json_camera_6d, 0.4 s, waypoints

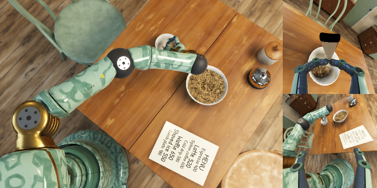R 1 229 530, 17 -57 81, 75 60 27, 83, tips 0 -50 96, 0 49 97. L 92 -187 892, -49 -53 69, 47 -83 -31, 1, tips 0 5 84, 0 -7 85. Camera 896, -1 -25 -97
{"right": {"position": [0.001, 0.229, 0.530], "rotation": [0.637, -0.564, -0.526, 0.753, 0.602, 0.267], "gripper": 0.083, "thumb": [0.000, -0.050, 0.096], "index": [0.000, 0.049, 0.097]}, "left": {"position": [0.092, -0.187, 0.892], "rotation": [-0.731, -0.171, -0.661, 0.470, -0.828, -0.306], "gripper": 0.001, "thumb": [0.000, 0.005, 0.084], "index": [0.000, -0.007, 0.085]}}

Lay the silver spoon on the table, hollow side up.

{"right": {"position": [0.002, 0.229, 0.530], "rotation": [0.635, -0.564, -0.528, 0.754, 0.601, 0.266], "gripper": 0.083, "thumb": [0.000, -0.049, 0.096], "index": [0.000, 0.049, 0.097]}, "left": {"position": [0.090, -0.188, 0.892], "rotation": [-0.759, -0.180, -0.625, 0.449, -0.840, -0.304], "gripper": 0.000, "thumb": [0.000, 0.000, 0.081], "index": [0.000, -0.001, 0.081]}}
